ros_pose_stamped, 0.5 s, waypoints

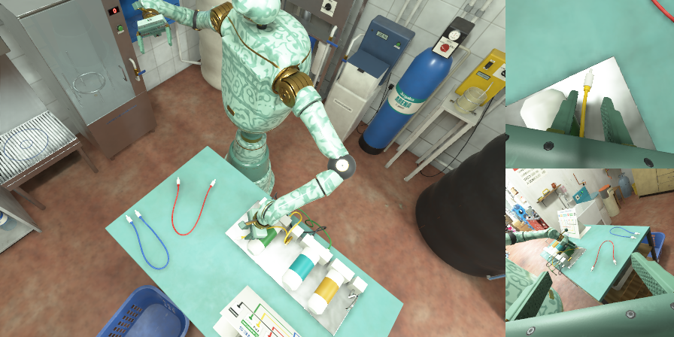R 331 -286 435, 33 89 -31, 86 -41 -29, 110. L 364 481 74, 31 -14 -94, -41 -91 0, 33. Base. Camera 636 741 1186, -36 -38 -85, -82 56 9
right_pose: {position: {x: 0.3310, y: -0.2860, z: 0.4354}, orientation: {x: -0.726, y: -0.355, z: -0.424, w: 0.409}}
right_gripper: {position: 0.1100}
left_pose: {position: {x: 0.3635, y: 0.4812, z: 0.0737}, orientation: {x: 0.963, y: -0.206, z: 0.171, w: 0.038}}
left_gripper: {position: 0.0327}
base: {forward: 0.0000, left: 0.0000, turn_left: 0.000}

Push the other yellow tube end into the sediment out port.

left_pose: {position: {x: 0.3881, y: 0.4756, z: 0.0263}, orientation: {x: 0.953, y: -0.221, z: 0.203, w: 0.044}}
left_gripper: {position: 0.0277}
base: {forward: 0.0001, left: 0.0000, turn_left: 0.000}
